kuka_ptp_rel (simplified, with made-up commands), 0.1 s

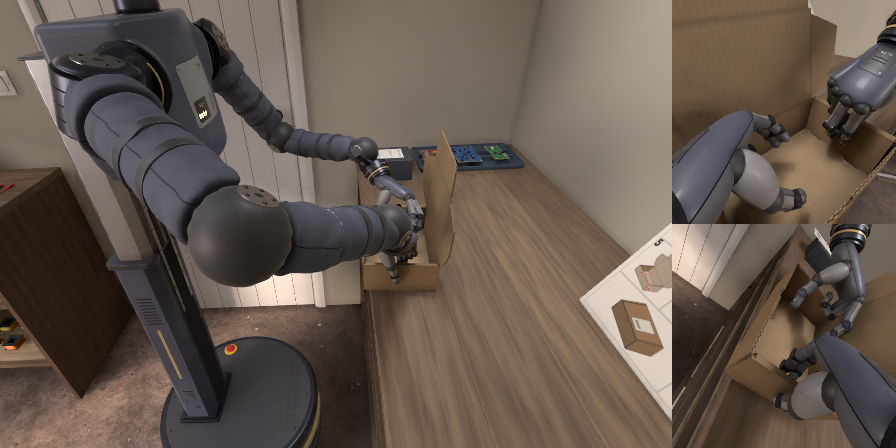R joints 73 47 -107 98 -88 27 138, 492 -130 906, 15 -1 -99, 14 99 1, 16, tips 11 35 125, 21 66 127, 3 66 125, -10 42 58, -22 40 53. L joints 23 25 -42 96 53 -45 18, 511 1 930, -12 -55 -83, -90 41 -14, 62, tips 15 -8 125, 24 -85 125, 6 -86 125, -10 -41 66, -21 -39 60. Torso joints 820. Base. Camera 398 -736 1439, -3 83 -55, 100 0 -5

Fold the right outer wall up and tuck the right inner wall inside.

R: PTP_REL {A1 -0.02, A2 0.01, A3 0.02, A4 -0.03, A5 0.08, A6 0.00, A7 -0.10}
R: GRIP(1.0)
L: PTP_REL {A1 -3.12, A2 -3.13, A3 2.09, A4 0.75, A5 -6.69, A6 -0.34, A7 7.26}
L: GRIP(62.3)
